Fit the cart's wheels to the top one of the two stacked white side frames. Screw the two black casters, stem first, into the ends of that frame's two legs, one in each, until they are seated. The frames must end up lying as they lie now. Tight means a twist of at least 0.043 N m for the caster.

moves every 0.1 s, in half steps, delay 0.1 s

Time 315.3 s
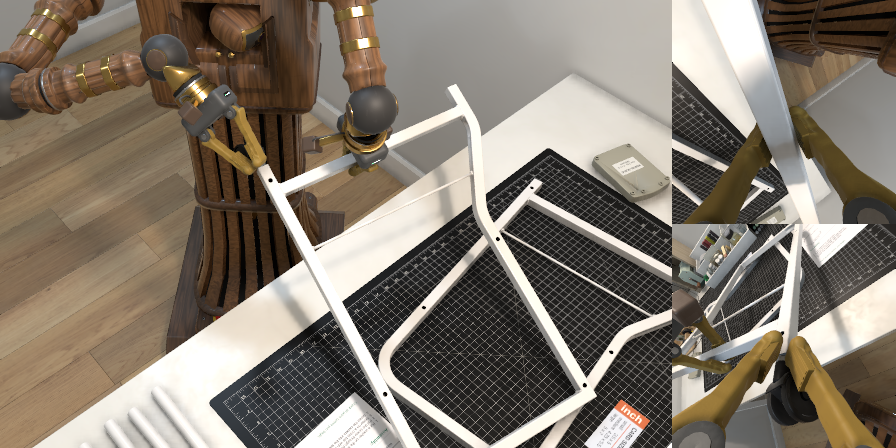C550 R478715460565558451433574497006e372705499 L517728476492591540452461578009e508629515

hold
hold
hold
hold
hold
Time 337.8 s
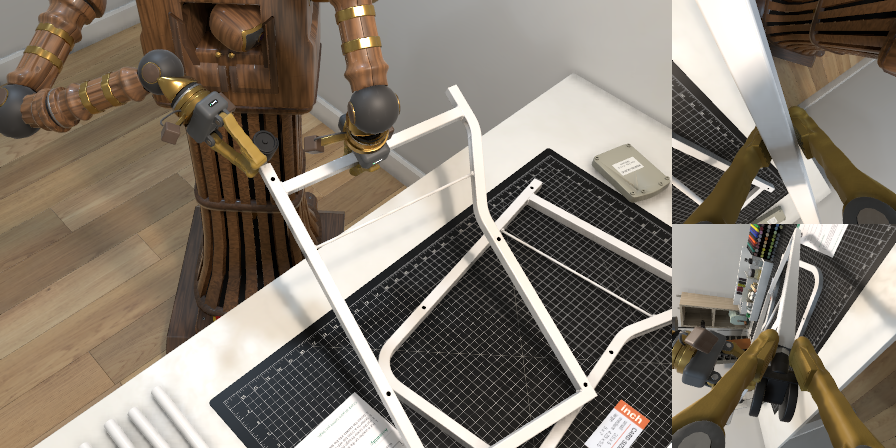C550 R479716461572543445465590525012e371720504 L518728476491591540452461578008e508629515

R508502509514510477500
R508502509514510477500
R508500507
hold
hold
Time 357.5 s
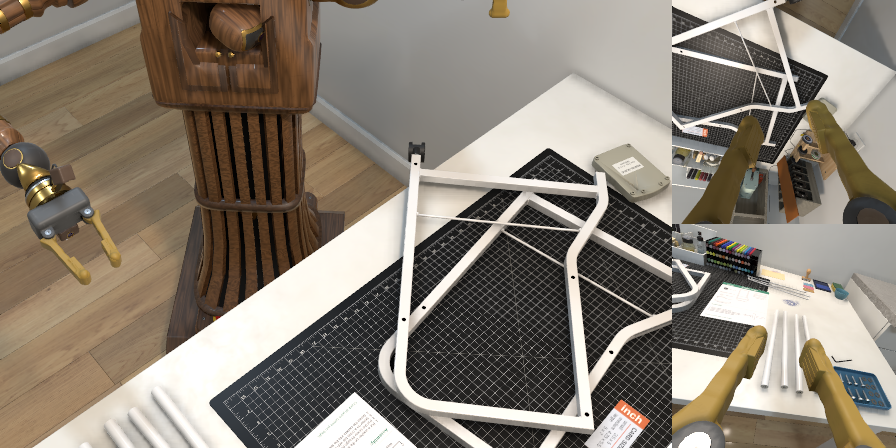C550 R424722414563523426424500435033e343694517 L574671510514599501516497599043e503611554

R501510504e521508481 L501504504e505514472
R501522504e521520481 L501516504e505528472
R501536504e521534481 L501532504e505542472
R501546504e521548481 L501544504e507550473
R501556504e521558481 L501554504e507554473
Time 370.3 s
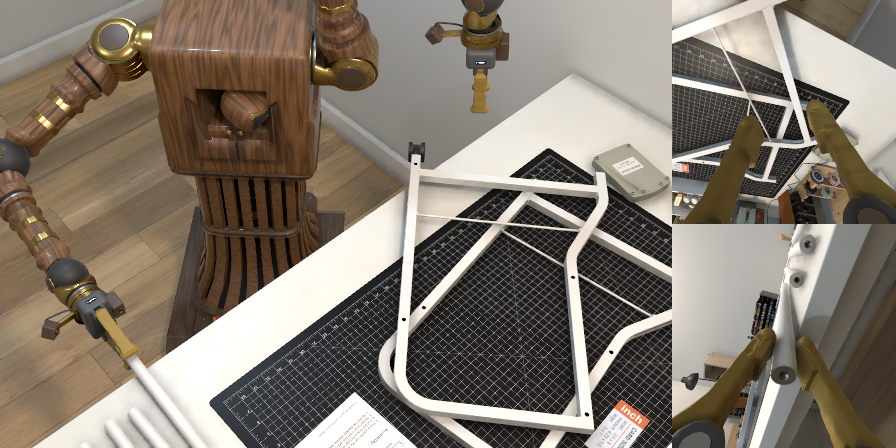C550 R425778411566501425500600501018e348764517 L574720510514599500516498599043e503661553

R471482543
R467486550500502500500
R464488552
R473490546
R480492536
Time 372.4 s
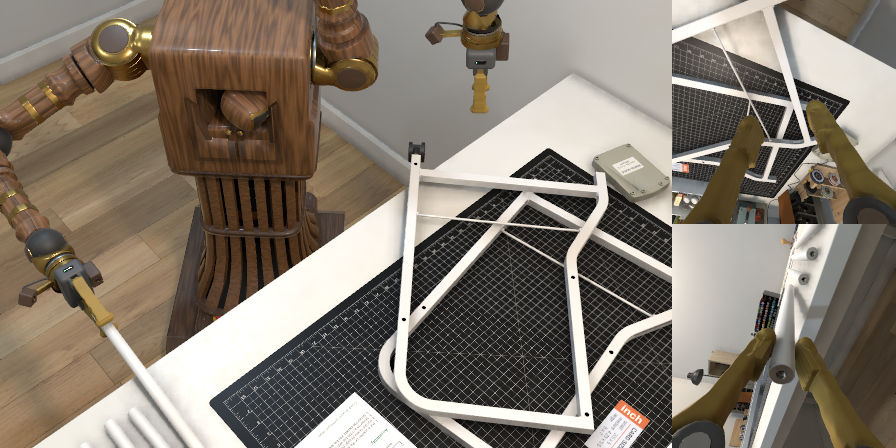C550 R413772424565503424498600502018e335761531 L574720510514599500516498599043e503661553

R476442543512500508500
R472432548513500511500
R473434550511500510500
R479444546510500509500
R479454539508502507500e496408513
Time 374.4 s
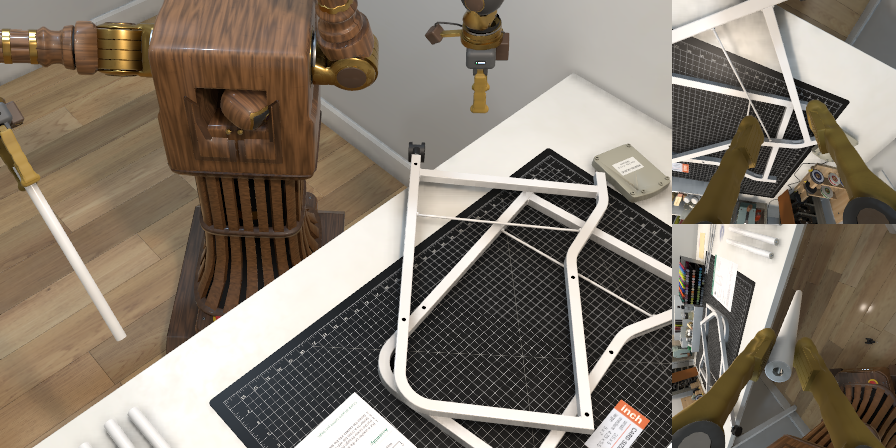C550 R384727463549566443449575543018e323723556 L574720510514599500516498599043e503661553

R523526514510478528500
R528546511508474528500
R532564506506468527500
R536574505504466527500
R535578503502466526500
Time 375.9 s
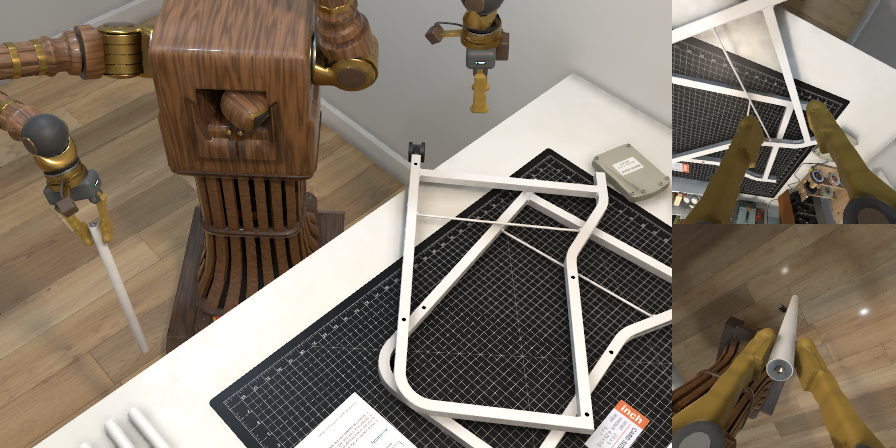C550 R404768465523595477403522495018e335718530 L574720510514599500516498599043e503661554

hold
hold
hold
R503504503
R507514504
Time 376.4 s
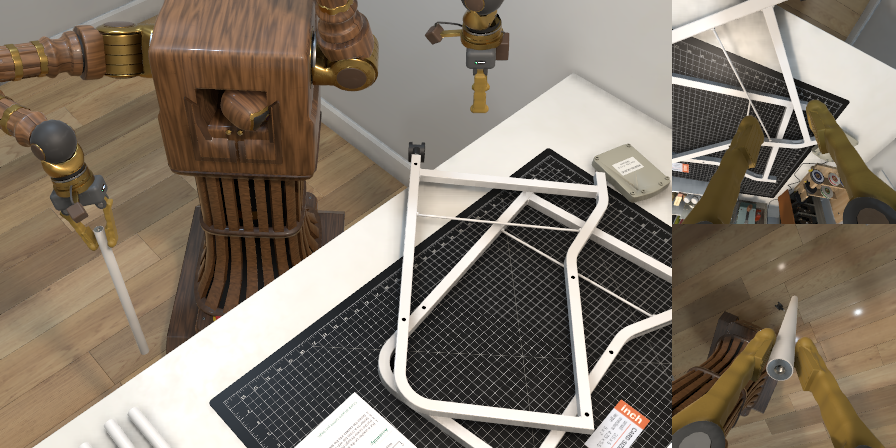C550 R405770465521595478402520493018e336718529 L574720510514599500516498599043e503661554

R515534505500502500500
R523552505
R534572507503504499500
R540586507e529536450
R544598508503504499500e532542447
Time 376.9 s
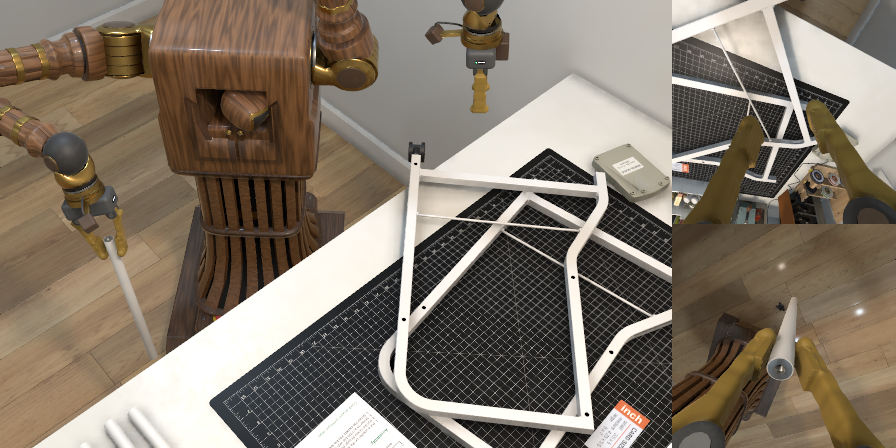C550 R409779466521595478402521494018e337720526 L574720510514599500516498599043e503661554

R548606509501504498500e537548445
R548606509501506498500e544550443
R548604509501506498500
R546606507501506498500
R548608507501506498500
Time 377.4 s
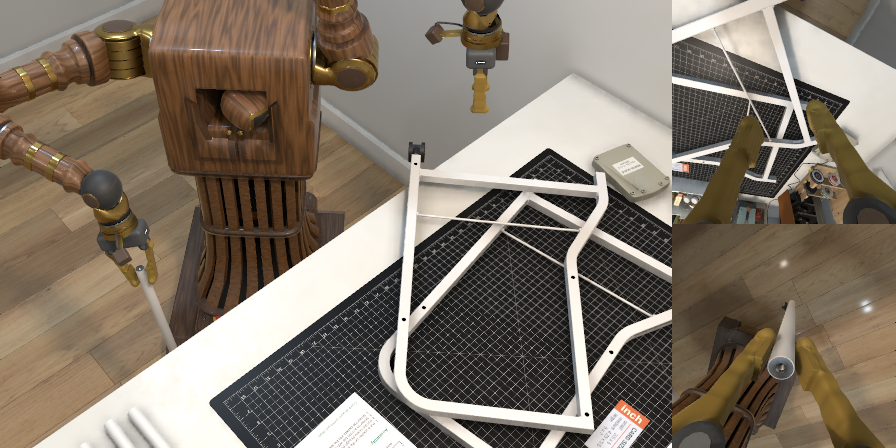C550 R419802467521595479402522498018e344729516 L574720510514599500516498599043e503661554

R548608507501506498500
R546606508501506498500
R544606508503506499500
R542608507503508499500e557578466
R540606507504508499500e560580471
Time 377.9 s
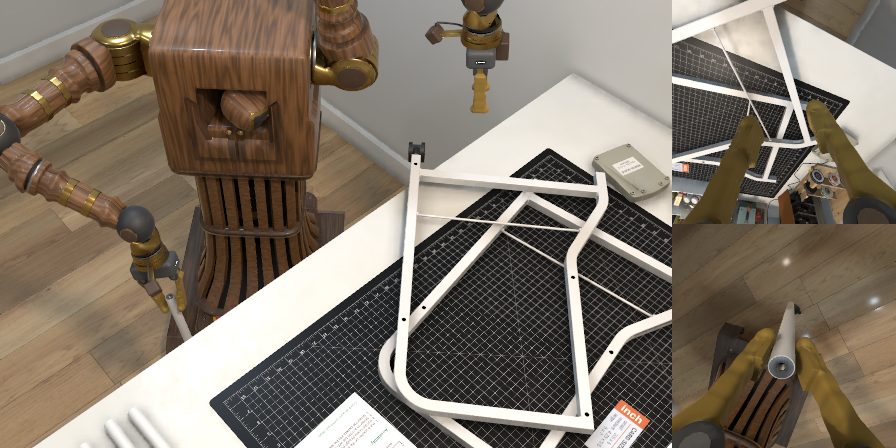C550 R429827468522596480403523503018e354741507 L574720510514599500516498599043e503661554

R537604508504510499500e560582477
R535604507504510499500e562582482
R537608508504510501500
R535606507504510501500
R534600507504508501500
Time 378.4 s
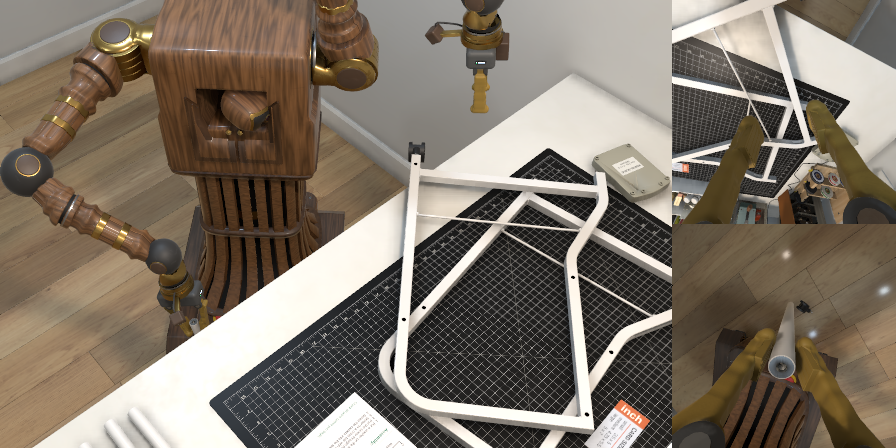C550 R438851469521596483403523511018e366758502 L574720510514599500516498599043e503662554

R527592507502508501500
R522584505502506501500
R513572504
R508560502500504500500
R503546503
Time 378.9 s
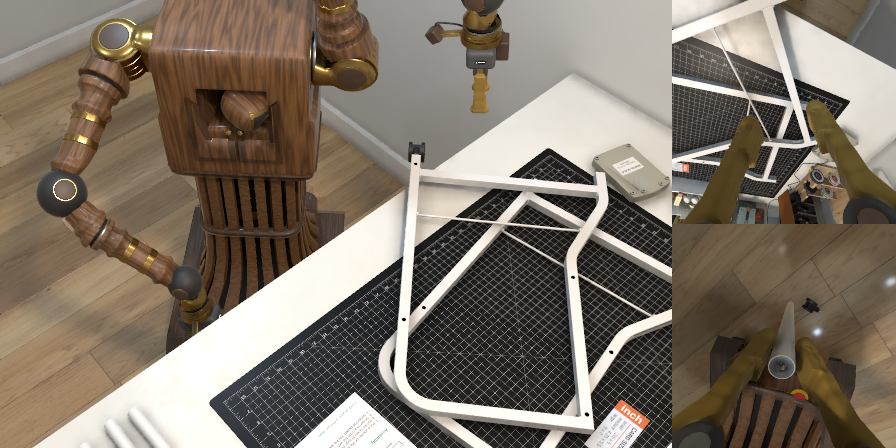C550 R444872469520597485404522516018e378772503 L574720510514599500516498599043e503662554

R501534504
R501522504
R499512504
R499504504
R499500504
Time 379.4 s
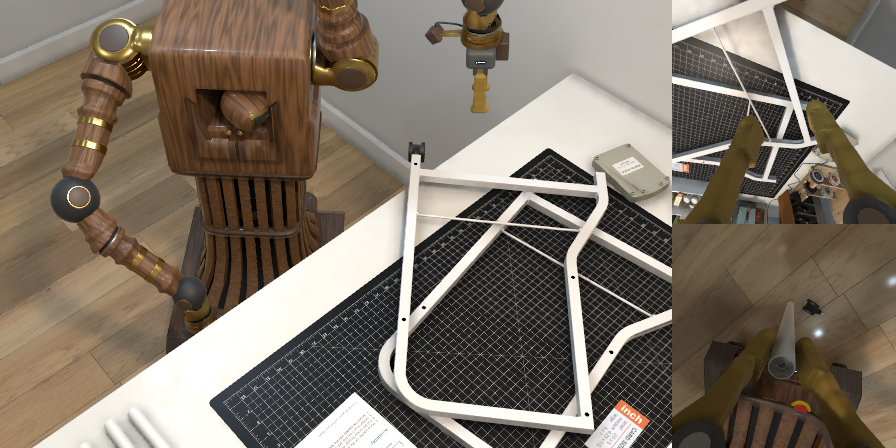C550 R445880469520597484404522517018e382777504 L574720510514599500516498599043e503662554

hold
hold
hold
R504500501501500503500
R509506499500500506500
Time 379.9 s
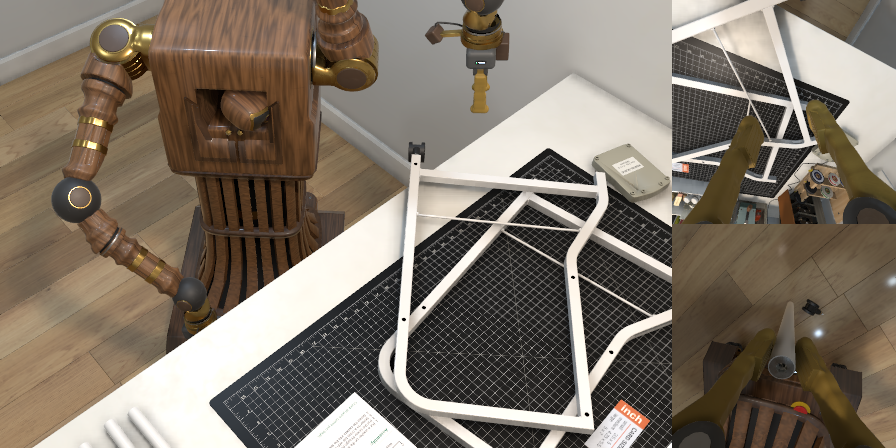C550 R445881469520597484404522517018e382777504 L574720510514599500516498599043e503662554

R515514492501500511500
R518520489499500515500
R519522487501500515500
R515522492499500515500
R499516502499500510500
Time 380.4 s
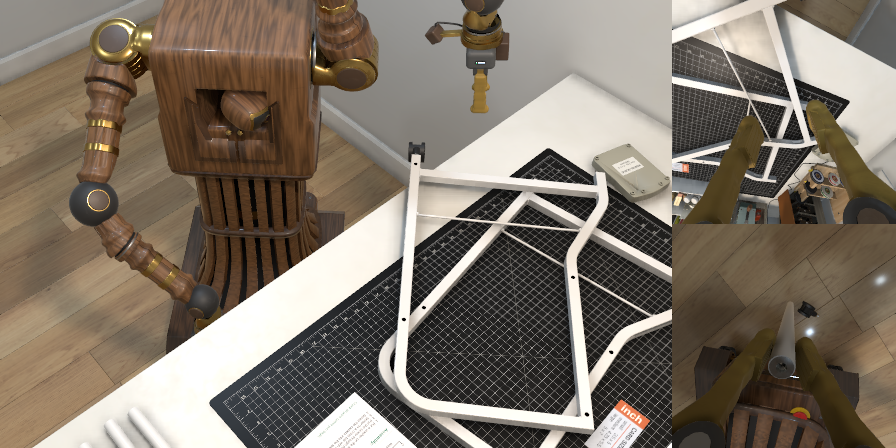C550 R448885467512598485403514517018e392780504 L574720510514599500516498599043e503662554

R484510510
R469506517499500502500
R462502519
R460498521
R460496521
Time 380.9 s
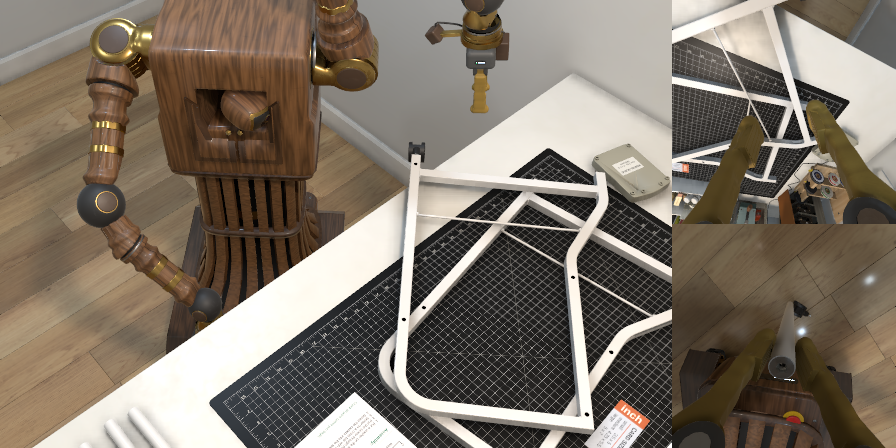C550 R445888468507599485402510517018e393781505 L574720510514599500516498599043e503662554

R465496518
R474496515
R484496510501500503500
R493496508
hold
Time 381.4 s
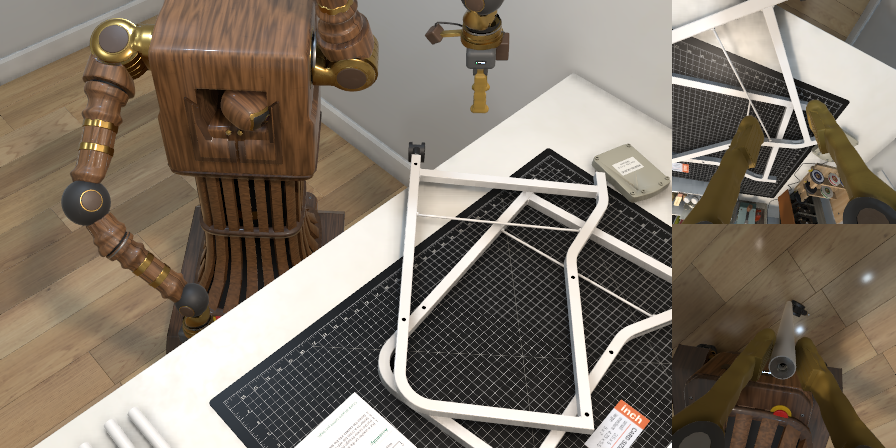C550 R438888471507599485402510517018e386780505 L574720510514599500516498599043e503662554

R498496506500500500500
hold
hold
R494496506
R487496508
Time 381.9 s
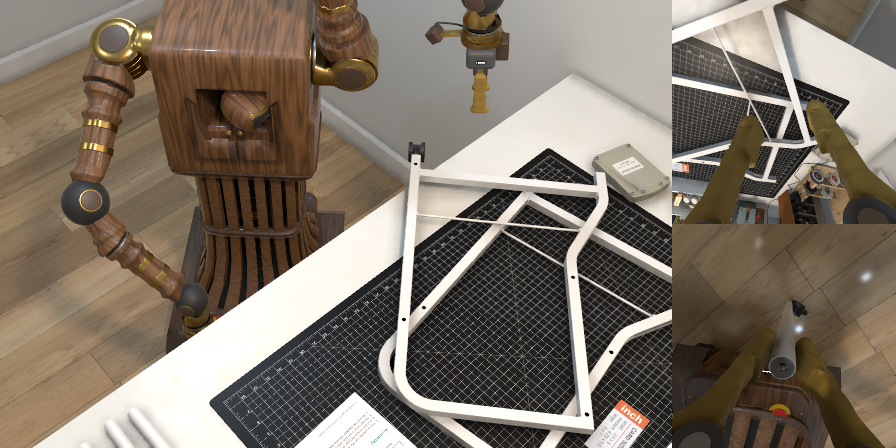C550 R438888471507599485402509517018e386780505 L574720510514599500516498599043e503662554

R477498513
R469498517
R464498520
R460496521
R460496521501500503500
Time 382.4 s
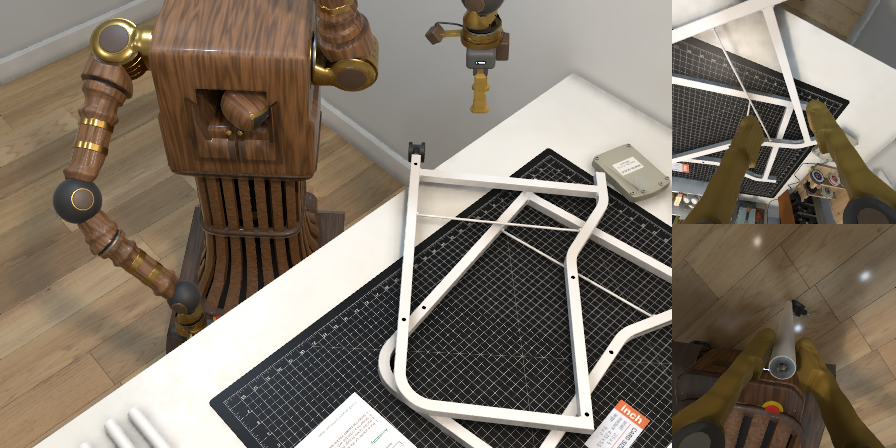C550 R433888473507599485402509518018e381779505 L574720510514599500516498599043e503662554

R462498521
R469498517
R479498514
R486496510
hold
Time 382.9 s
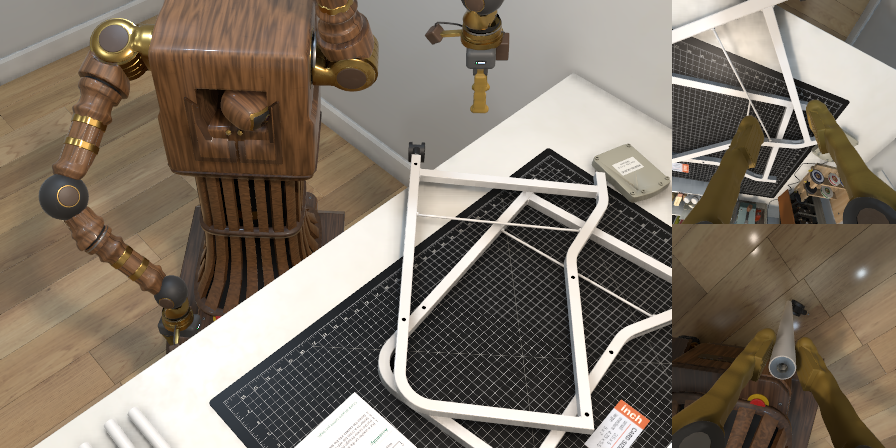C550 R426889476506599485402509518018e375778507 L574720510514599500516498599043e503662554

hold
hold
hold
R487498508
R474498515
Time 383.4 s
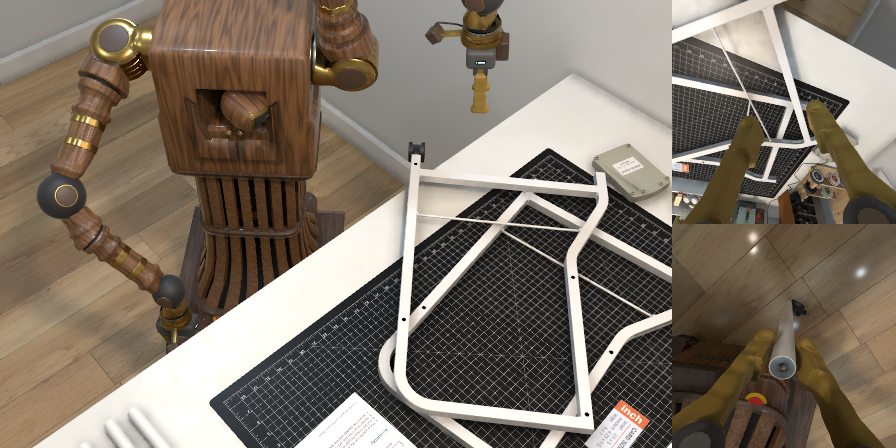C550 R425888477506599486402509518018e374778507 L574720510514599500516498599043e503662554

R457498522
R447496527
R442496530
R442498530499502502500
R440498531
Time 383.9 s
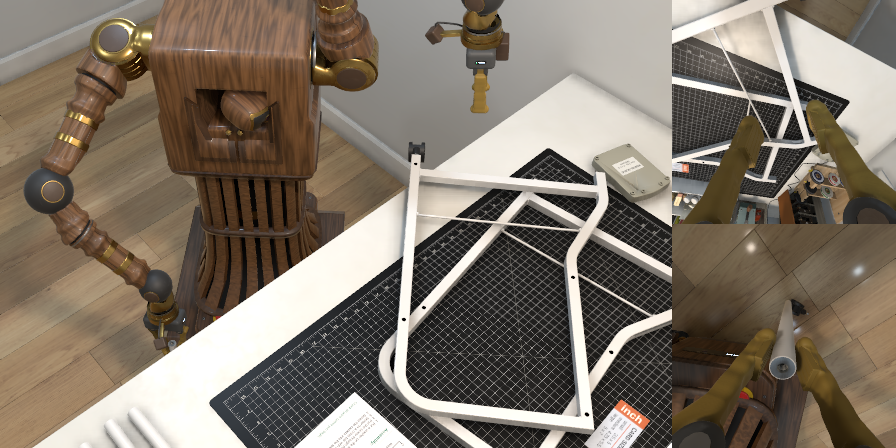C550 R416888480506599485402509518018e367776510 L574720510514599500516498599043e503662554

R437498532
R435498533
R437498532
R447498527
R462498521
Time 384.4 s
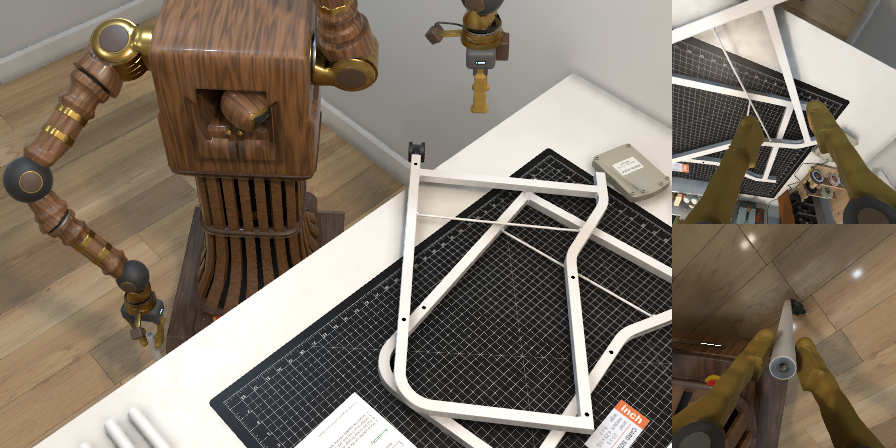C550 R402888486505599485402508518018e356774515 L574720510514599500516498599043e503662553

R479498514
hold
hold
hold
hold
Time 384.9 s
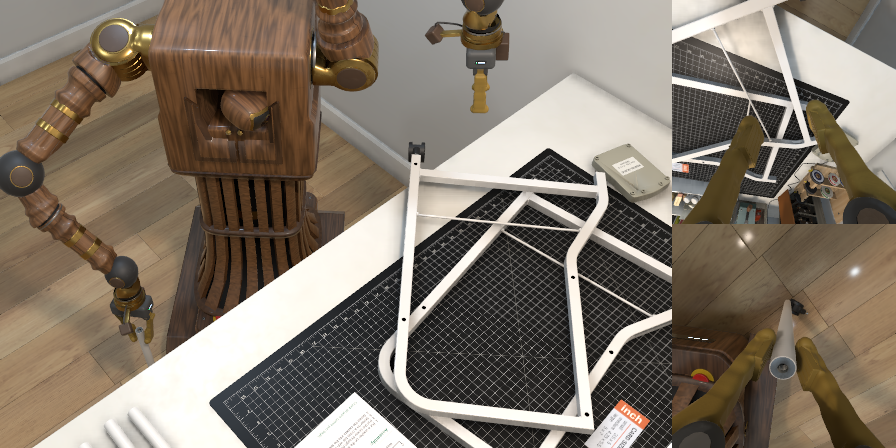C550 R397888489505599485402508518018e352773518 L574720510514599500516498599043e503662554

R495498503
R491498503
R480498504501500503500
R473496504
R472496503
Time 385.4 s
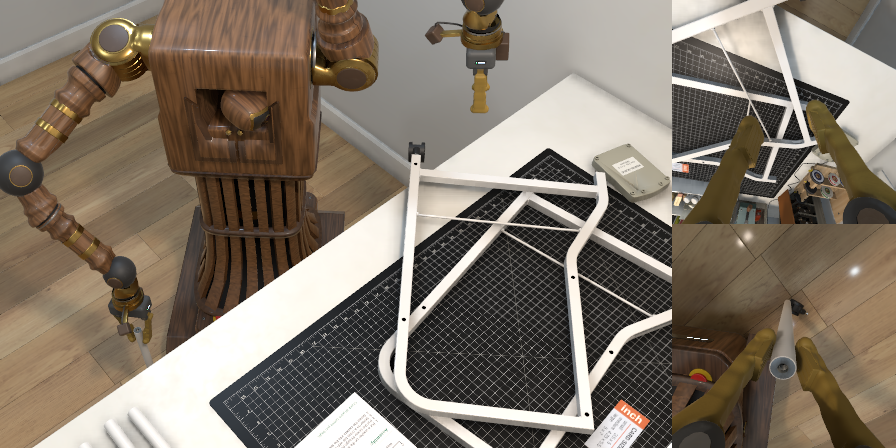C550 R395889489505599485402508518018e351773518 L574720510514599500516498599043e503662554

R474498502
R478498503
R482498503501498503500
hold
hold
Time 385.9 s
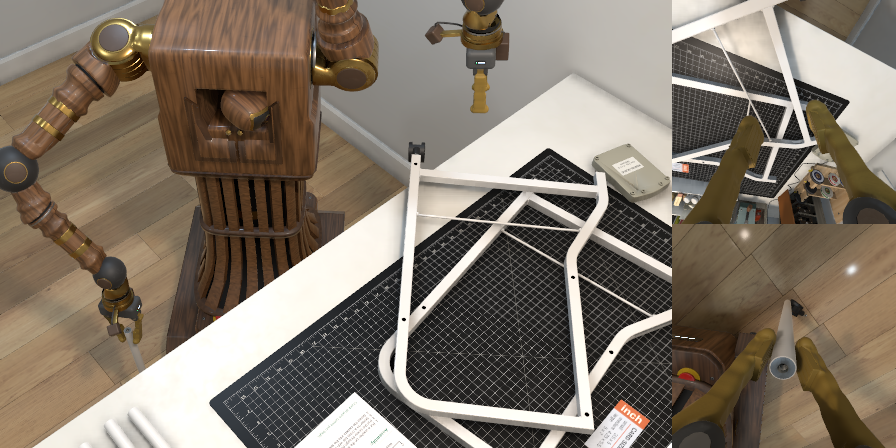C550 R390888489504599486402507518018e349771519 L574720510514599500516498599043e503662554

hold
R493498502
R485498499
R477498495
R471496493500502500500
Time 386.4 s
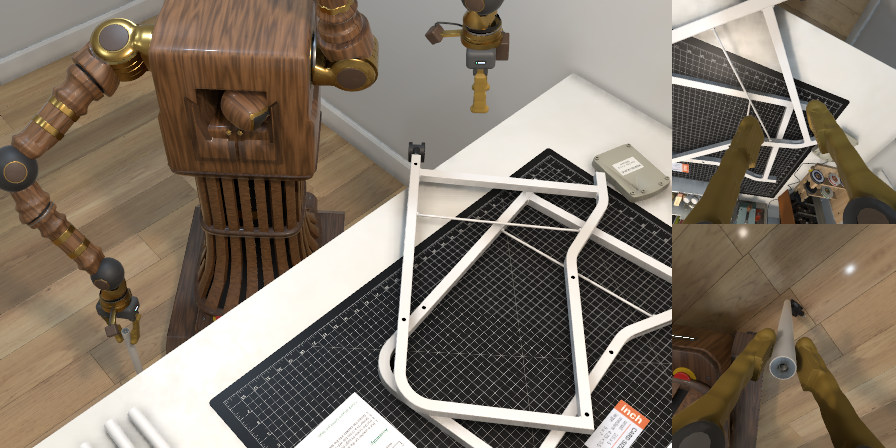C550 R388889488504599486402506517018e349771519 L574720510514599500516498599043e503662554

R465496491
R465496493
R470498495
R478498495
R488496498
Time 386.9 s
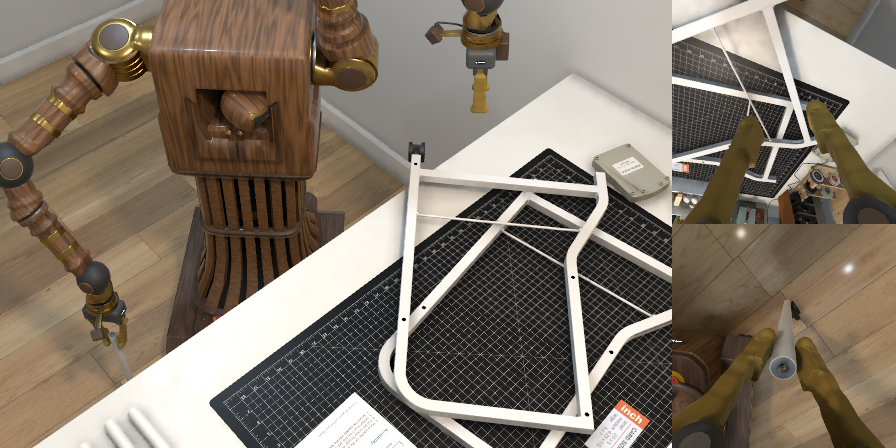C550 R381888486504599486402507518018e347769519 L574720510514599500516498599043e503662554

R495496503
hold
R500498506
hold
hold
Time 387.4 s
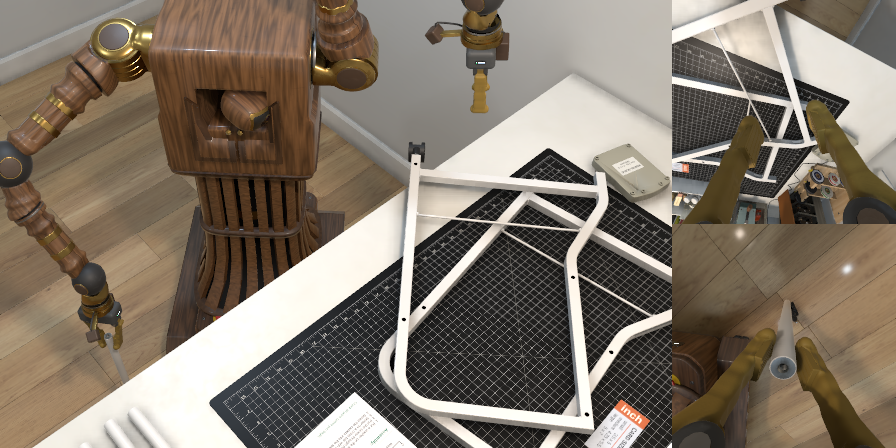C550 R379888485504599486402506518018e347768519 L574720510514599500516498599043e503662554

hold
hold
R502498507
hold
hold
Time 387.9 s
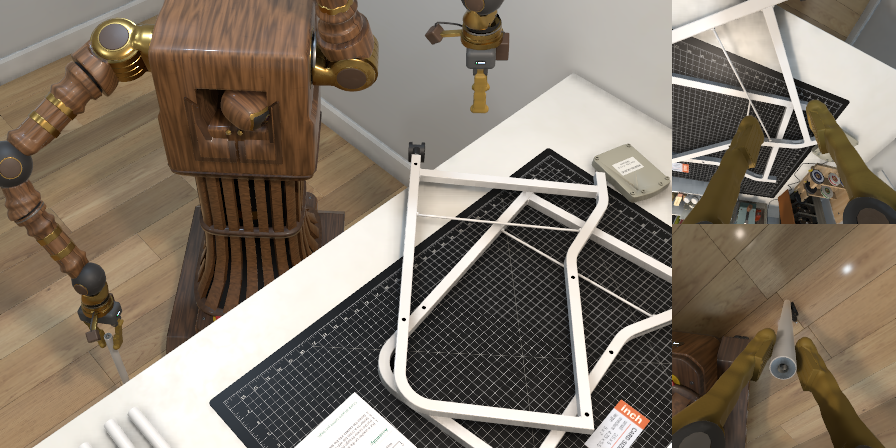C550 R379888485504599486402506518018e347768519 L574720510514599500516498599043e503662554

hold
R500498506500504500500
R498498506500508500500
R496498505500514500500
R494496504500518500500
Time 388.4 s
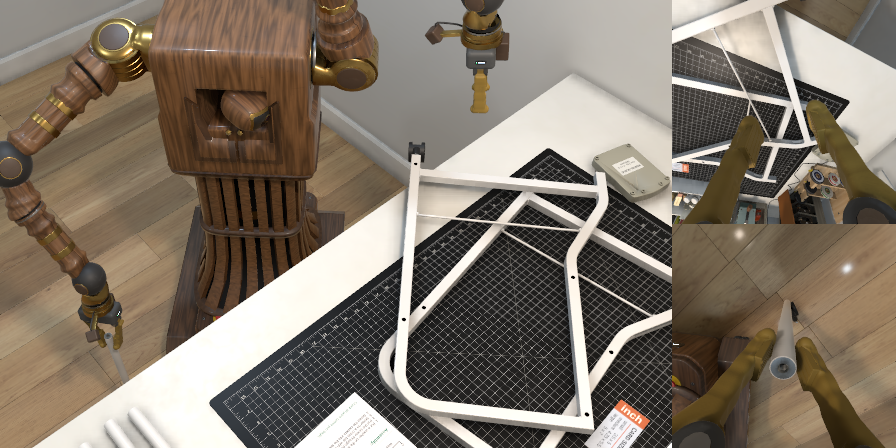C550 R379889485504599486402507520018e347769519 L574720510514599500516498599043e503662554

R494496506500520500500
R494496506500520500500
R494498506500520500500
R494498506500520500500
R494498506500520500500
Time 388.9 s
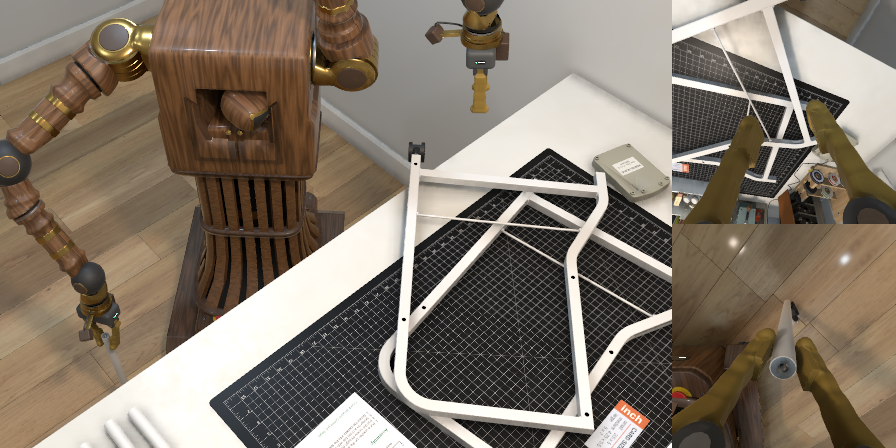C550 R378888485502599486406507534018e346769521 L574720510514599500516498599043e503662554

R494498506500520500500
R494498504500520500500
R494498504500522500500
R494496504499522502500
R494496506499520502500
